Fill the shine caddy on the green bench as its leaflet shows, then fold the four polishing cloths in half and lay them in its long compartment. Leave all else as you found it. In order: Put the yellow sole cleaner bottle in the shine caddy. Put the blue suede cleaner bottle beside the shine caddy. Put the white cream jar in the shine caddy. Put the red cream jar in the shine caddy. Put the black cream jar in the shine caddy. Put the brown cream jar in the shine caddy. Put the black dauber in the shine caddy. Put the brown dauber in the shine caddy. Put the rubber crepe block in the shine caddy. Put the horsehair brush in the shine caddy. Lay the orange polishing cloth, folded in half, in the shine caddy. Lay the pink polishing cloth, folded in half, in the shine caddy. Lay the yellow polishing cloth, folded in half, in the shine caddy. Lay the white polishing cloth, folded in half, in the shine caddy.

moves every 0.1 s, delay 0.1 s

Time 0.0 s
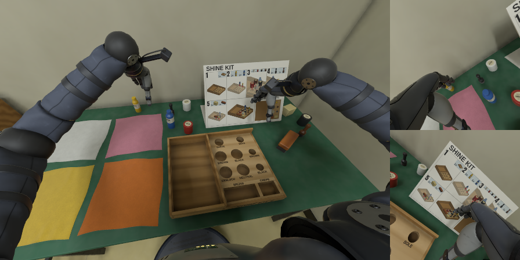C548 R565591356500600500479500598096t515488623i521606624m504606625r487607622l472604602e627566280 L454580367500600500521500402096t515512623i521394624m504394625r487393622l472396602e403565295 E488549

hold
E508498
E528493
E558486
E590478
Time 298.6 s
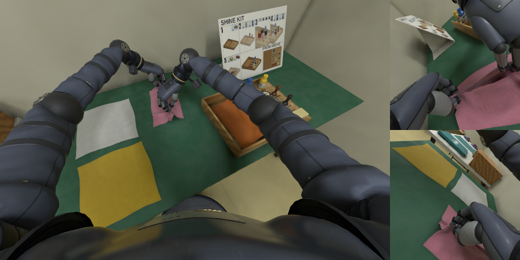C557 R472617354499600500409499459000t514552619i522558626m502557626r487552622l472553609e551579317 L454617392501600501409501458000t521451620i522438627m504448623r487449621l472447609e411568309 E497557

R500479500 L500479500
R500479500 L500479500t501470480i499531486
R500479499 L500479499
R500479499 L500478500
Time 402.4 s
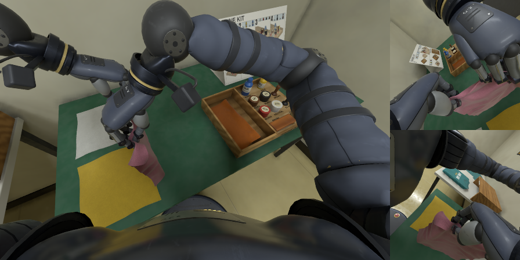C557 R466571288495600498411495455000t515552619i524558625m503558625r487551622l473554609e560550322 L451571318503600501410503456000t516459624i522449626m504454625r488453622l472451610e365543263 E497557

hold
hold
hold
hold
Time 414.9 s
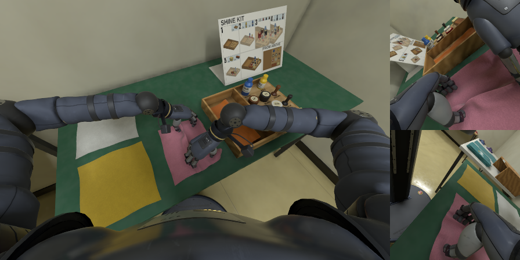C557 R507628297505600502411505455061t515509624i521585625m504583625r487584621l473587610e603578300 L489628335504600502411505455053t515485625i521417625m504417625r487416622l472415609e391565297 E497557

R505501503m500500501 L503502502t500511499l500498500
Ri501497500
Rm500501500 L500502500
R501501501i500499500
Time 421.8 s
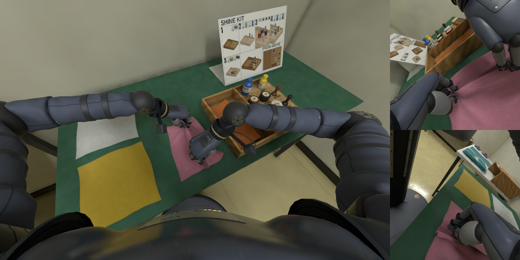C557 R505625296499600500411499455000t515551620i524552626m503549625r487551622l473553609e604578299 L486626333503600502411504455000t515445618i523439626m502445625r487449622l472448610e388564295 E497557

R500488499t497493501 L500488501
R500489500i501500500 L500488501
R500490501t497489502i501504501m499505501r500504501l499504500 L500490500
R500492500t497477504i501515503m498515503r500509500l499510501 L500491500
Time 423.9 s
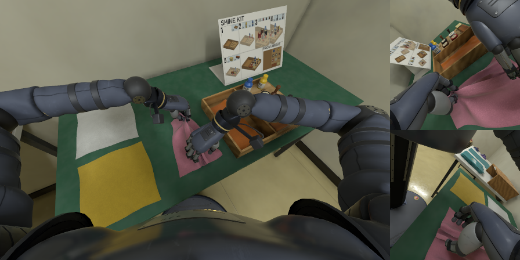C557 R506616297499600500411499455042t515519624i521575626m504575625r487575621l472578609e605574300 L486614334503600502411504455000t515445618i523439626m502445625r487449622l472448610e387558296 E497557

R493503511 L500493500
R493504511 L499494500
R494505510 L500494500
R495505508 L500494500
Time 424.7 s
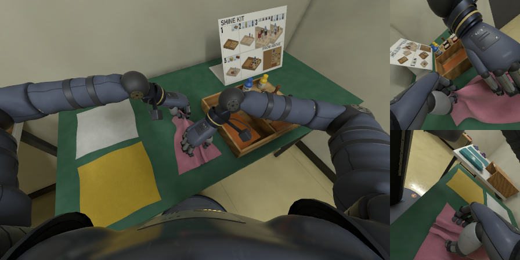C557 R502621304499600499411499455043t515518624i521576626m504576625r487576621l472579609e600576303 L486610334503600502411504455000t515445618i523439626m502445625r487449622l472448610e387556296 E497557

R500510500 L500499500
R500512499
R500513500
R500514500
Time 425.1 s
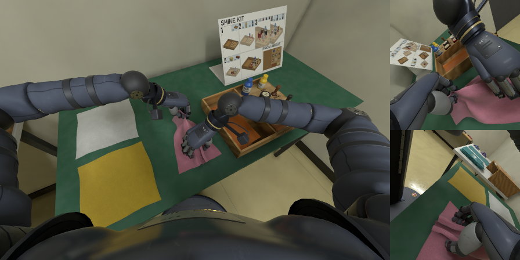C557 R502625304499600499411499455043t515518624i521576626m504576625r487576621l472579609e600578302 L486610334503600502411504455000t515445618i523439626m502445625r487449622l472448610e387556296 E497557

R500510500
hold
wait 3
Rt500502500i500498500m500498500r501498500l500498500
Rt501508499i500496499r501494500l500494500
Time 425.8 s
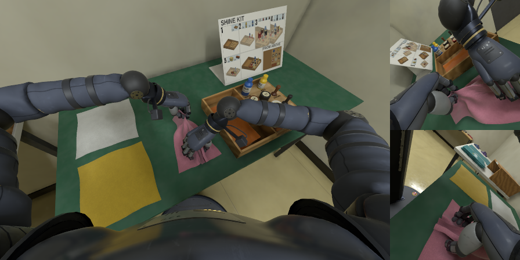C557 R502628304499600500411499455043t515518624i521576626m504576625r487576621l472579609e600580301 L486610334503600502411504455000t515445618i523439626m502445625r487449622l472448610e387556296 E497557

Rt501517497i500491498m500496499l500494500
Rt502522495i500489498m500495499r500495500l500495500
Rt501516496i500491499m500495499r500496500l500496500
Rt501510497i500493499m500495499r500496500l500496500
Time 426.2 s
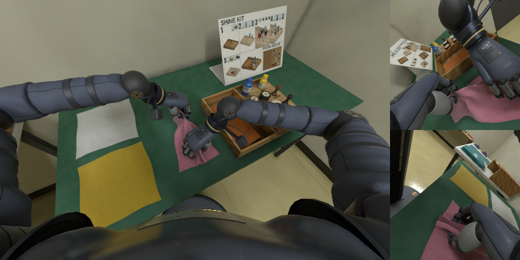C557 R502628304499600500411499455014t517538620i521564624m504570624r488569621l472571609e600580301 L486610334503600502411504455000t515445618i523439626m502445625r487449622l472448610e387556296 E497557

Rt500502501m500496500r500495500l500495500
Rt499497502i500499500l500496500
Rt499497502i500500501m500498501r500496500l500496500
Rt500501500i500498500m500497500r500496500l500496500
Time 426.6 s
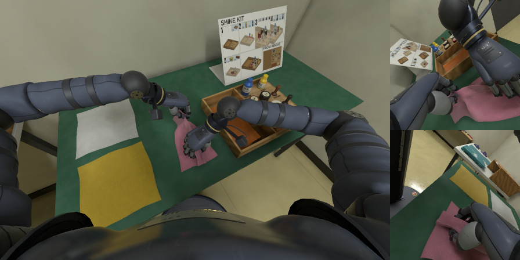C557 R502628304499600500411499455010t516539621i521561624m504566624r488564621l472566609e600580301 L486610334503600502411504455000t515445618i523439626m502445625r487449622l472448610e387556296 E497557

Rm500497500
Rt501510497i499493499m500495499r500497500l501497500
Rt501512496i499493499m500495499
Rt502522489i499487495m500492497r500498500l500498500
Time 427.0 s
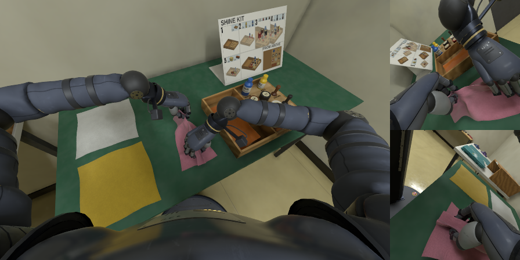C557 R502628304499600500411499455001t516544620i520558624m504561624r488560621l473562609e600580301 L486610334503600502411504455000t515445618i523439626m502445625r487449622l472448610e387556296 E497557

Rt503523487i500484493m500492497r500497500l500497500
Rt504527484i500481492m500491497
Rt504528483i499480491r500497500l500497500
Ri497479491m500493498
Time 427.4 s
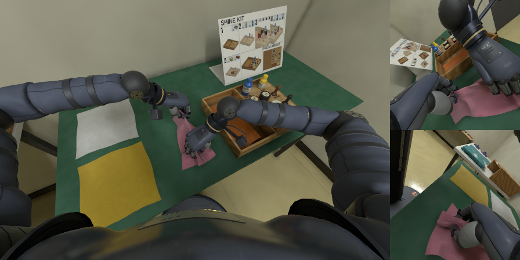C557 R502628304499600500411499455000t516548619i522559624m504555622r488557621l472559609e600580301 L486610334503600502411504455000t515445618i523439626m502445625r487449622l472448610e387556296 E497557

Rt504527483i498477490r500497500l500497500
Rm501493498
Rt505528483i499476490m501492497r500497500l500498500
Ri500475489l500498500
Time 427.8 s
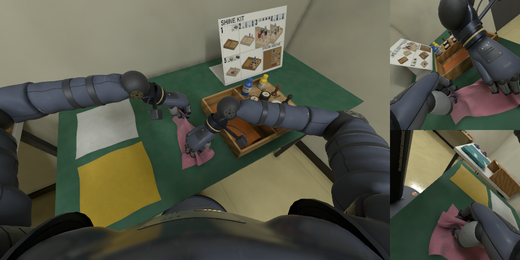C557 R502628304499600500411499455000t515549619i519559625m504555623r488554621l472556609e600580301 L486610334503600502411504455000t515445618i523439626m502445625r487449622l472448610e387556296 E497557

Rt506528482
Rt505529481i499474488m501491496r500499500l500498500
Rm501491496r500499500
hold
R500499499t504529481i497474488r500499500
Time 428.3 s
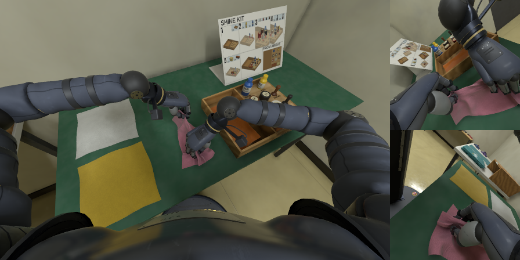C557 R502628304499600500411499455000t517549620i523559625m504554623r488552621l472554609e600580301 L486610334503600502411504455000t515445618i523439626m502445625r487449622l472448610e387556296 E497557

R500496498m501491496
R501493498
R502491497t505530481i498473488r500499500l500499500 L500499500
R502490497 L500498500
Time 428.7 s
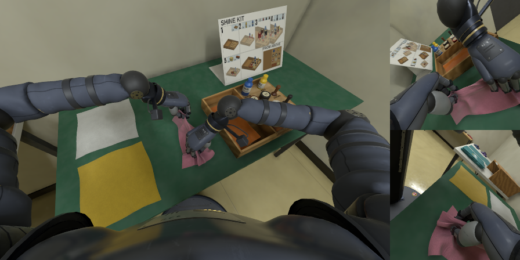C557 R502626303499600500411499455000t516549620i521558626m504553623r488551621l472553609e600579301 L486610334503600502411504455000t515445618i523439626m502445625r487449622l472448610e387556296 E497557

R501489497e502492502 L500497500
R501489497t505531479i497472487m501490495r500499500l500499500 L500497500
R501488498 L500497500
R501488498 L500497500
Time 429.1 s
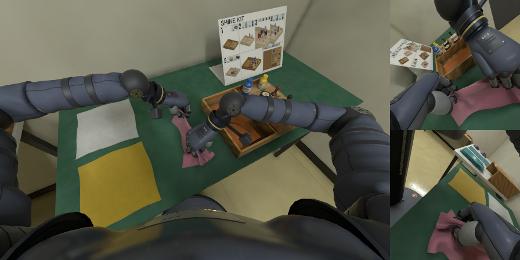C557 R503621302499600500411499455000t517548621i523558626m505553624r488550622l472552609e601576302 L486609334503600502411504455000t515445618i523439626m502445625r487449622l472448610e387556296 E497557

R501487499t504532479 L500496500
R501486499r500499500 L500496500
R500486499 L500496500
R500485499499500500500 L500494500
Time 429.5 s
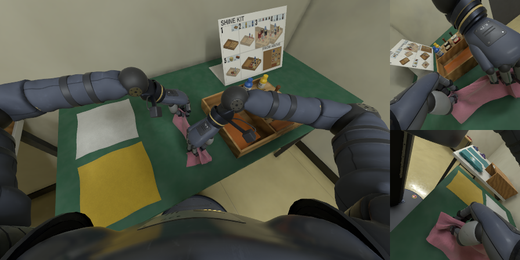C557 R503615301499600500411499455000t517549621i523558626m505553624r488549622l472552609e602574303 L486607334503600502411504455000t515445618i523439626m502445625r487449622l472448610e387555296 E497557

R500484499 L501492500
R501483499 L501491500
R501482499 L501489501
R500481500 L501488501e500490501
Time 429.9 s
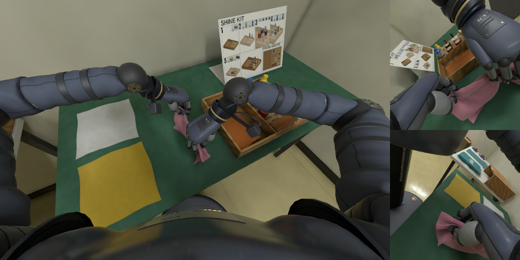C557 R504608301499600499411498455000t517549621i523558626m505553624r488549622l472552609e602571304 L486603334503600502411504455000t515445618i523439626m502445625r487449622l472448610e387553296 E497557

R500481499 L501487501
R500480499 L501485501
R500479500e499486504 L501484501
R500478499 L501484502
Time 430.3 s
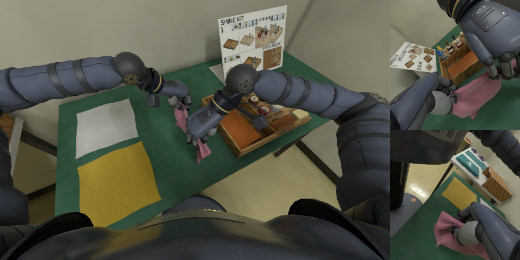C557 R503599301499600499411498455000t517549621i523558626m505553624r488549622l472552609e601566306 L486597334503600502411504455000t515445618i523439626m502445625r487449622l472448610e388549296 E497557

R500478500 L501483501
R500480500 L501485501
R500488500 L501491501
hold
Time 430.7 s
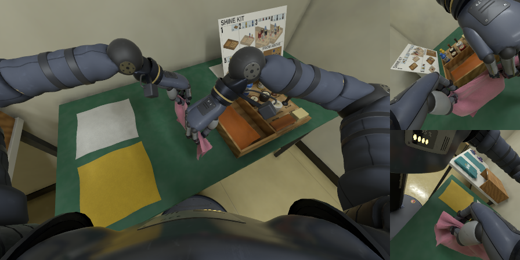C557 R503591301498600499411498455000t517549621i523558626m505553624r488549622l472552609e601562307 L487591335503600502411504455000t515445618i523439626m502445625r487449622l472448610e388547297 E497557

hold
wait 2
R509494504 L508494505
R517488509 L517488510
R523487513l501499500 L522487513
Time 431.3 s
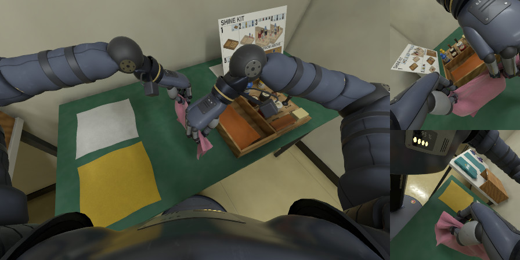C557 R505590302499600499411498455000t517549621i523558626m505553624r488549622l472552609e602562306 L488590336504600502411504455000t515445618i523439626m502445625r487449622l472448610e390546298 E497557

R524489513 L524489513500501500500
R524492514 L524492514
R525495515500501500500 L525495515
R529498516 L529498517500500501500e530494516
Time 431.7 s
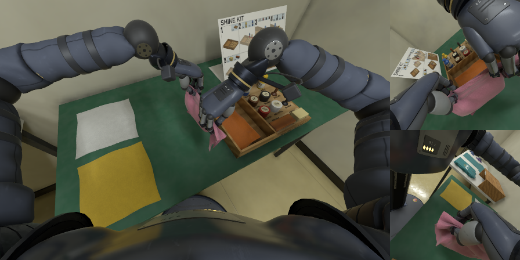C557 R516585308498600499411498455000t517549621i523558626m505553624r488549622l472552609e610560300 L499585342503600501410504456000t515445618i523439626m502445625r487449622l472448610e402544306 E497557

R534500518 L534500518
R538501519e518496481 L538501519
R539502518 L539501519
R533502515 L533502516500500501500
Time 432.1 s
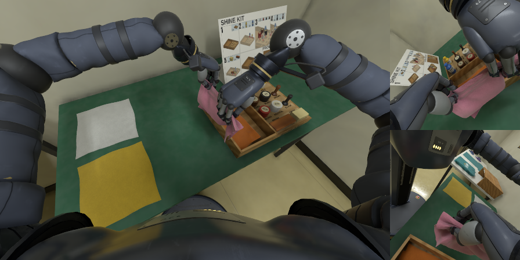C557 R529585315498600499410498456000t517549621i523558626m505553624r488549622l472551609e616559294 L512585349502600501410502456000t515445618i523439626m502445625r487449622l472448610e414543311 E497557

R524503512 L524503511
R515506508 L514507507
R508511504 L507511505
R504516502 L504516503
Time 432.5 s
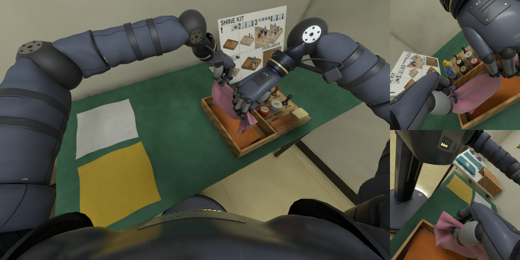C557 R540588320498600499410498456000t517549621i523558626m505553624r488549622l472551609e621560287 L523588354501600500410501456000t515445618i523439626m502445625r487449622l472448610e427545315 E497557

R503519501 L503519502
R502520501 L502520501
R501518501 L501519500e500506500
R498516498e501503498 L498516499
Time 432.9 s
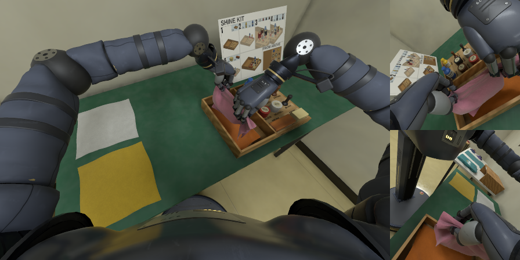C557 R542595321498600499410498456000t517549621i523558626m505553624r488549622l472551609e621562286 L525595355501600501410501456000t515445618i523439626m502445625r487449622l472448610e428548316 E497557

R495513497 L495513497
R492511496500500501500 L492511496
R490511495 L490511495500500501500
R491510495 L491511495
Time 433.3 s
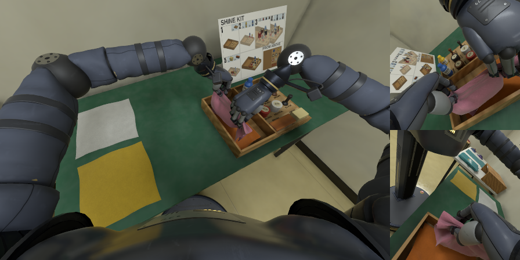C557 R540601320498600498410498456000t517549621i523558626m505553624r488549622l473551609e621564286 L523601354501600501410502456000t515445618i523439626m502445625r487449622l472448610e426550315 E497557

R494510496500500501500 L494510497499500501500
R498510498499500502500 L498510499499500501500
R503510501499500502500 L502510501499500502500
R506510503499500502500 L506511503499500502500
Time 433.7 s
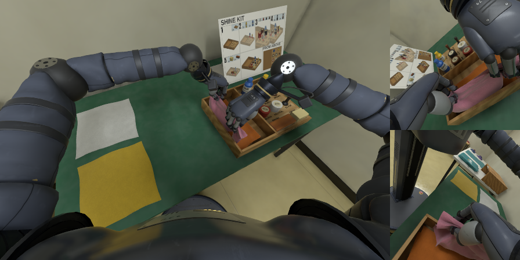C557 R537605319496600498410496456000t517549621i523558626m505553624r488549622l472551609e621566286 L521605353500600500410500456000t515445618i523439626m502445625r487449622l472448610e424552315 E497557

R508510504499500503500 L508510504499500503500
R510510505499500503500 L509510505499500503500
R511509505499500503500 L511509506499500503500
R514509506498500504500 L513509507498499504500
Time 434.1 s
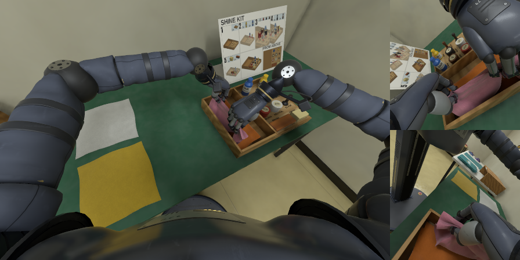C557 R540610320493600496411492456000t517549621i523558626m505553624r488549622l473551609e622568284 L523610354496600498410496456000t515445618i523439626m502445625r487449622l472448610e430554316 E497557

R515508507498500504500 L514508507498499504500
R510506505499500503500 L510506504499500503500
hold
hold
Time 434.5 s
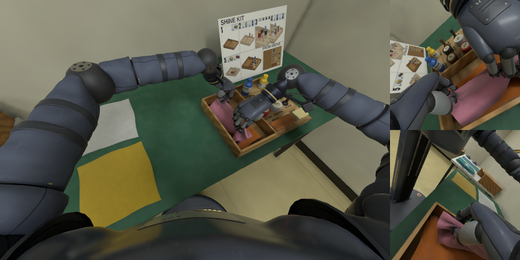C557 R545613323487599494411486456000t517549621i523558626m505553624r488549622l473551609e623569281 L528613357491599495411489456000t515445618i523439626m502445625r487449622l472448610e438555316 E497557

hold
hold
hold
R504501501 L504501502500500501500
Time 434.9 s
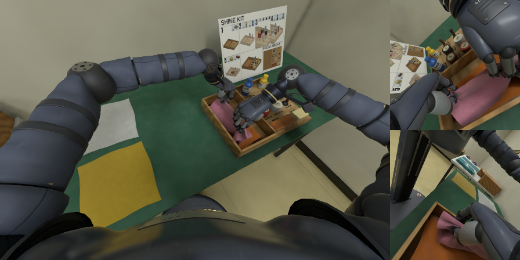C557 R545613323487599494411486456000t517549621i523558626m505553624r488549622l473551609e623569281 L529613357491599496411490456000t515445618i523439626m502445625r487449622l472448610e439555317 E497557

R506502503499500501500 L506502504499500502500
R508502504 L508503504
R508503504499500502500 L508503504499500502500
R508503504 L508503504499500502500
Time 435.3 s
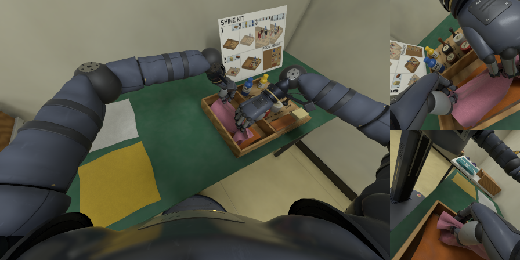C557 R548614324486599493412484456000t517549621i523558626m505553624r488549622l472551609e623569281 L531614358488599494411487456000t515445618i523439626m502445625r487449622l472448610e444556317 E497557

R508503503499500501500 L508503504499500502500
R507503503499500502500 L507504503499500502500
R507504503 L507504504499500502500
R507505504500500502500 L507504504499500502500
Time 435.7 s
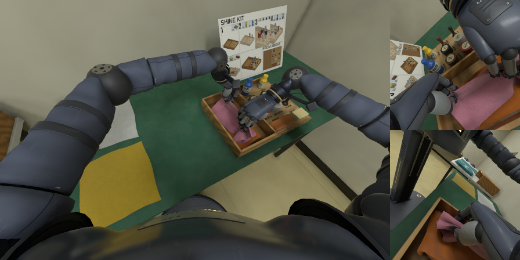C557 R551615325484598491412482456000t517548621i523558626m505553624r488549622l472551609e624569280 L534615359486599493412484456000t515445618i523439626m502445625r487449622l472448610e449556316 E497557

R507505504499500502500 L507504504499500502500
R507504503499500502500 L507505504500500502500
R507504503499500502500 L507505503500500502500
hold
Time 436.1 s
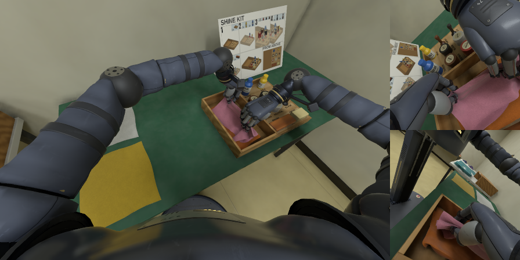C557 R554617327481598490413479456000t517548621i523558626m505553624r488549622l473551609e624570280 L537617361483598491412481456000t515445618i523439626m502445625r487449622l472448610e456557315 E497557

R501501500 L501501501500500501500
hold
hold
hold
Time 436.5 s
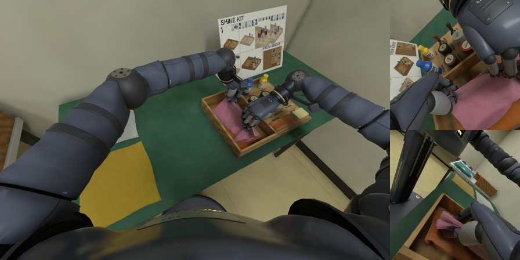C557 R555618327480597490413477457000t517548621i523558626m505553624r488549622l473551609e624571279 L538618361481598491412479457000t515445618i523439626m502445625r487449622l472448610e458558315 E497557

R500500500
R501501501500500501500 L501501501
R504503502499500502500 L504503502499500502500
R506505502e500499500 L506505503498500503500
R507505503499500502500e500498500 L507505503498500503500
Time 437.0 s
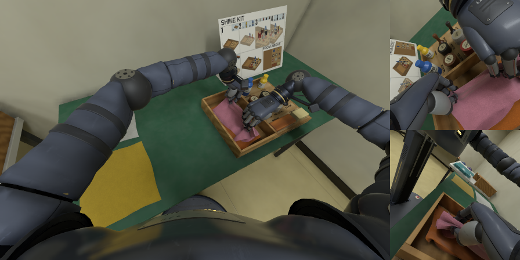C557 R556619328478597489413476457000t517548621i523558626m505553624r488549622l472551609e623571280 L539619362479597490413477457000t515445618i523439626m502445625r487449622l472448610e463558314 E497557

R506504503 L505504502499500502500
L502502501
L500500500500500501500
hold
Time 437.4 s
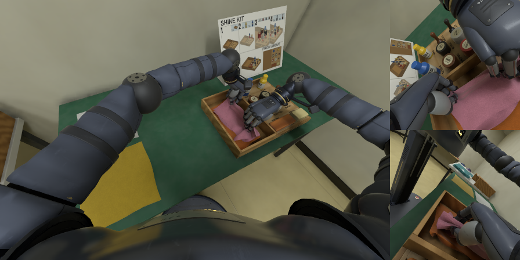C557 R557621329477597488414474457000t517548621i523558626m505553624r488549622l473551609e623571280 L541621363477597489413474457000t515445618i523439626m502445625r487449622l472448610e467559312 E497557

hold
hold
Rt503528483i497476489m500492496r499502500l499502500 Lt505480487i496525489m502509495r500499500l500498500
Rt500508495i498490495m499502499r499509501l499509501 Lt502498498i497512495m502500498r500492500l499492500
Rt499483503i499507499m499514501r500518501l499517501 Lt500522505i497497498m501489500r500483501l500484500
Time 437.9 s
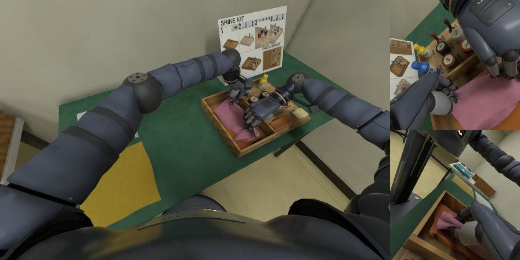C557 R557621329477597488414474457000t516549621i521559626m504554624r487552622l472554609e623571280 L541621363476597489414474457000t515445618i524439626m503445625r487447622l472445609e467559312 E497557

Rt499474504i500512499m500518501r500520501l501518500 Lt500530507i498492499m501486501r501487500
Rt499471504i499514500m500516501r501513499l501512499 Lt500534507i498491499m501486501r500491499
Rt499484501i500508500m500507500r500506499l501507499 Lt500518503r500495499l501494500
Rt500495500m500501500 Lt500505500i500498500m500493500
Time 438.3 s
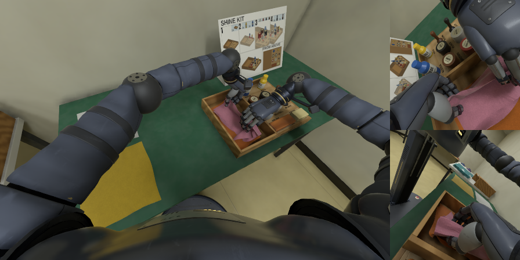C557 R557621329477597488413474457033t515523624i521571625m504572625r488571622l472572609e623571280 L540621363476597489414474457028t515475624i521431625m504433625r488433621l472432610e467559312 E497557

Rt500501500 Lt500498500
Lm500495501
hold
hold
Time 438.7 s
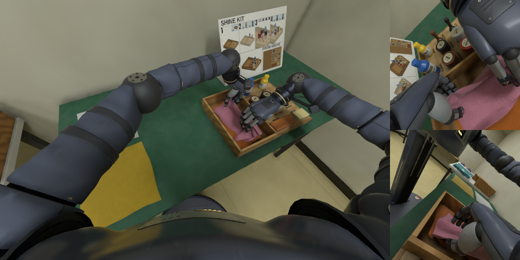C557 R557621329477597488413474457034t515522624i521572625m504571625r487572622l473574609e623571280 L540621363476597489414474457031t515476624i521431625m504429625r487430621l473428610e467559312 E497557

hold
Lm500499500
hold
hold
Lm501500500
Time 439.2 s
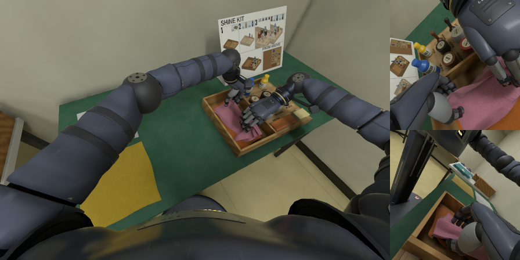C557 R557621329477597488413474457034t515522624i521572625m504571625r487572622l473574609e623571280 L541621363477597489414474457031t515476624i521431625m504428626r487430621l473428610e467559312 E497557

Lm500501500
hold
Lm500501500
Lm500501500
R500499500
R501498500501500498500 L498498499501500498500m500501500
R502497501502500496500 L497495499502500496500
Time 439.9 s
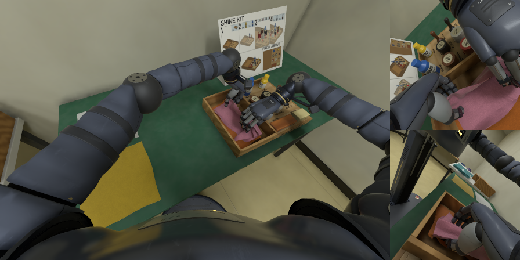C557 R557621329477597488414474457034t515522624i521572625m504571625r487572622l473574609e623571280 L541621363476597489414474457030t515476624i521431625m504430626r487430621l473428610e467559312 E497557

R503495502503500495500 L495492499502500496500
R503493502503500495500 L495489498502500495500
R505490502503500494500 L495486497502500494500e477491506
R506487502502500494500 L495483497503500494500
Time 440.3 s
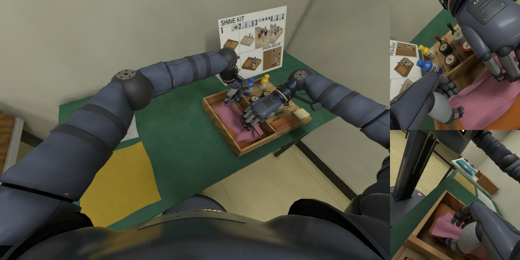C557 R559619330484598492412482456034t515522624i521572625m504571625r487572622l473574609e624569279 L539618362482598492412480457030t515476624i521431625m504431626r487430621l473428610e460558314 E497557

R506484503502500495500 L493480496503500494500
R504482503503500495500 L492478496503500494500
R501480500503500495500 L491479496502500495500
R497478498502500496500 L490479495502500495500
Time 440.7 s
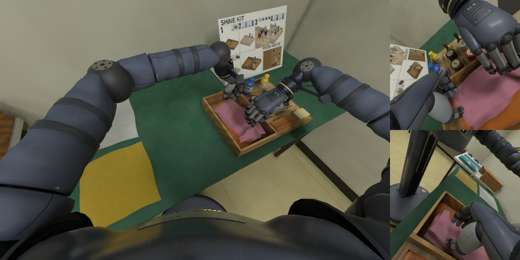C557 R562611331493600496411492456034t515522624i521572625m504571625r487572622l473574609e625565280 L537608361492600497411492456030t515476624i521431625m504431626r487430621l473428610e446552317 E497557

R494476497502500497500 L488479494502500496500
R491475496501500497500 L486479493502500497500
R488472494501500497500 L485478492501500497500
R487473493501500497500e498490506 L485480493500500497500
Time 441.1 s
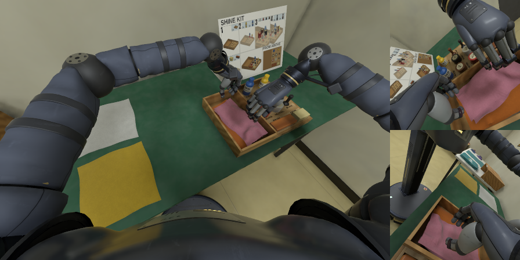C557 R560602330497600499410497456034t515522624i521572625m504571625r487572622l473574609e625563281 L532600359497600500410497456030t515476624i521431625m504431626r487430621l473428610e439550317 E497557

R492484495501500498500e498492505 L490488495
R497495499 L497496498500500500500
hold
hold
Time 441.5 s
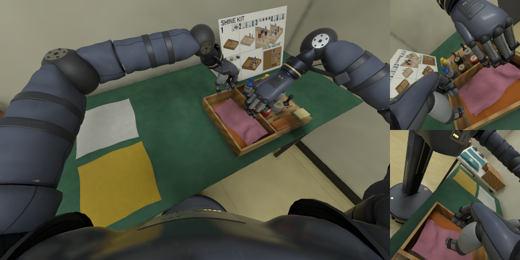C557 R557595328500600500410500456034t515522624i521572625m504571625r487572622l473574609e625560282 L528595357500600500410500455030t515476624i521431625m504431626r487430621l473428610e433548316 E497557

hold
hold
R499500499 L499500500
R499500499 L499500500
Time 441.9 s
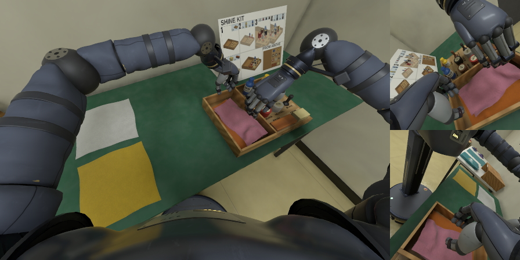C557 R556595328500600500410500456034t515522624i521572625m504571625r487572622l473574609e624560282 L528595357500600500410500456030t515476624i521431625m504431626r487430621l473428610e433547316 E497557

hold
hold
R483500491t500495500i500505500m500505500r500506500l500505500 L486500492t500505500i500495501m500495500r500495500l500495500e483495497
R467500481t500487500i500513500m500513500r500513500l500511500 L472500484t500514500i500486501m500486500r500486500l500487500
